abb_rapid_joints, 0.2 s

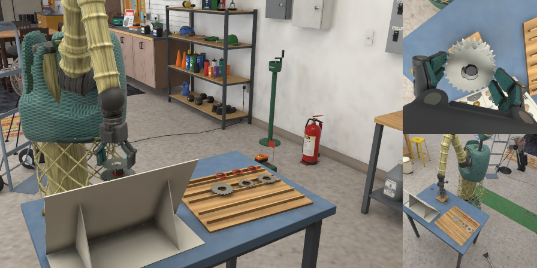R joints 165 20 -49 138 -6 -17 51, 337 -559 152, 0 0 -100, 99 -12 0, 97. Torso joints 678. Base. Camera 772 -1743 716, -11 93 -35, 99 12 1
MoveAbsJ [165.2,20.4,-48.6,138.0,-5.8,-17.0,50.7], vmax, fine, tool0;
g_MoveTo 97.2;
Set_torso [677.7];
Set_base [0.0,0.0,0.0];

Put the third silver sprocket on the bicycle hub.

MoveAbsJ [164.9,20.6,-48.3,137.8,-5.7,-16.7,50.8], vmax, fine, tool0;
g_MoveTo 87.0;
Set_base [0.2,0.1,0.0];
